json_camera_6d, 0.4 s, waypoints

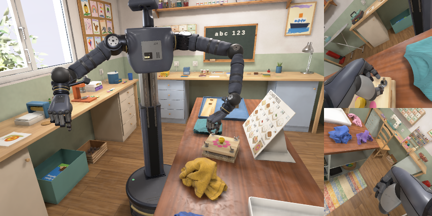R -375 80 819, 4 94 34, 23 32 -92, 0, tips 21 44 80, 17 48 125, 6 43 74, -10 40 66, -22 39 60. L 301 137 1193, 5 94 34, 100 -7 4, 9, tips 12 -30 124, 15 -64 125, 7 -43 74, -10 -40 66, -21 -39 60. Base. Camera 629, -5 -94 -34
{"right": {"position": [-0.375, 0.080, 0.819], "rotation": [0.971, -0.116, 0.207, 0.234, 0.318, -0.919], "gripper": 0.000, "thumb": [0.021, 0.044, 0.080], "index": [0.017, 0.048, 0.125], "middle": [0.006, 0.043, 0.074], "ring": [-0.010, 0.040, 0.066], "little": [-0.022, 0.039, 0.060]}, "left": {"position": [0.301, 0.137, 1.193], "rotation": [-0.062, -0.338, 0.939, 0.997, -0.068, 0.041], "gripper": 0.009, "thumb": [0.012, -0.030, 0.124], "index": [0.015, -0.064, 0.125], "middle": [0.007, -0.043, 0.074], "ring": [-0.010, -0.040, 0.066], "little": [-0.021, -0.039, 0.060]}, "base": [0.000, 0.000, 0.000]}

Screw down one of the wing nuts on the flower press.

{"right": {"position": [-0.376, 0.081, 0.819], "rotation": [0.972, -0.115, 0.207, 0.234, 0.319, -0.919], "gripper": 0.000, "thumb": [0.021, 0.044, 0.080], "index": [0.017, 0.048, 0.125], "middle": [0.006, 0.044, 0.074], "ring": [-0.010, 0.040, 0.067], "little": [-0.022, 0.039, 0.060]}, "left": {"position": [0.298, 0.124, 1.187], "rotation": [-0.836, -0.148, 0.528, 0.546, -0.304, 0.780], "gripper": 0.004, "thumb": [0.015, -0.032, 0.124], "index": [0.016, -0.061, 0.125], "middle": [0.007, -0.043, 0.073], "ring": [-0.010, -0.039, 0.065], "little": [-0.021, -0.039, 0.060]}, "base": [0.000, 0.000, 0.000]}
